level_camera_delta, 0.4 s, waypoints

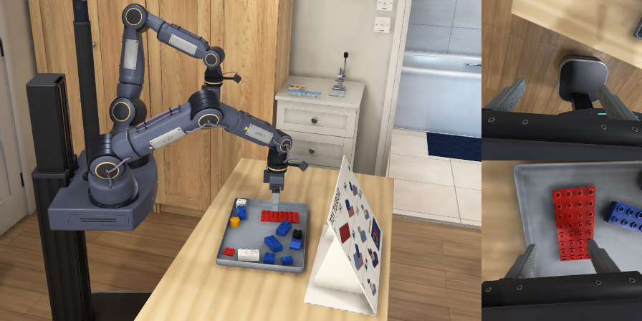R 142 926 1681, 0 100 0, -8 0 -100, 76. L -84 729 1985, 0 100 0, 2 0 -100, 110. Camera 1798, 1 42 91, 100 -2 0

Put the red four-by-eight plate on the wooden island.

R515500476501500500497
